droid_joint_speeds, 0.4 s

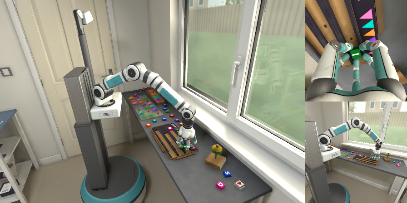R joints 35 55 73 2 56 22, 590 -357 36, -4 6 -100, 53 -84 -7, 39, tips 0 -27 147, 25 -8 146, 16 22 145, -16 24 147, -27 -8 146. Torso joints 647. Base. Camera 322 -1225 776, 7 90 -42, 99 -11 -6

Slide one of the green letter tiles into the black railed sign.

[-0.15, -0.29, 0.56, 0.29, -0.09, -0.05, 0.75, 0.000, 0.000, 0.000, -0.001, 0.000, 0.003, -0.001, -0.002, 0.002, 0.001, -0.003, 0.000, 0.002, 0.001, 0.001, 0.000, 0.000, 0.000, 0.000]
